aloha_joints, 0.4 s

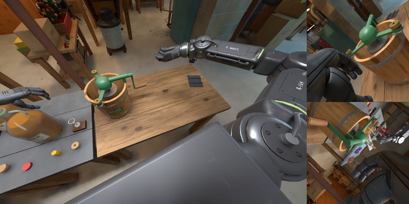R joints 94 82 -102 107 -26 25 15, 565 -292 389, 96 19 -18, -23 95 -23, 31, tips 12 18 105, 20 61 105, 5 61 105, -8 34 55, -18 32 50. L joints 85 67 -90 82 135 -54 -66, 562 302 313, 14 -23 -96, -42 87 -27, 40, tips 13 -13 104, 18 -65 106, 4 -65 105, -11 -66 102, -23 -68 92. Torso joints 754. Base. Camera 117 -31 692, 50 -25 -83, -44 -90 0
[1.487, 1.165, -1.567, 1.430, 2.350, -0.949, -1.160, 0.49, 0.013, -0.013, 0.104, 0.018, -0.065, 0.106, 0.004, -0.065, 0.105, -0.011, -0.066, 0.102, -0.023, -0.068, 0.092, 1.649, 1.425, -1.773, 1.862, -0.448, 0.436, 0.262, 0.38, 0.012, 0.018, 0.105, 0.020, 0.061, 0.105, 0.005, 0.061, 0.105, -0.008, 0.034, 0.055, -0.018, 0.032, 0.050, 0.754, 0.000, 0.000, 0.000]

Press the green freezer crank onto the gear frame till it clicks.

[1.486, 1.159, -1.567, 1.429, 2.348, -0.945, -1.158, 0.50, 0.013, -0.012, 0.104, 0.018, -0.065, 0.106, 0.004, -0.065, 0.105, -0.011, -0.066, 0.102, -0.024, -0.067, 0.092, 1.645, 1.428, -1.771, 1.860, -0.443, 0.440, 0.254, 0.38, 0.012, 0.019, 0.104, 0.020, 0.061, 0.105, 0.005, 0.062, 0.105, -0.008, 0.034, 0.055, -0.018, 0.032, 0.049, 0.754, 0.000, 0.000, 0.000]
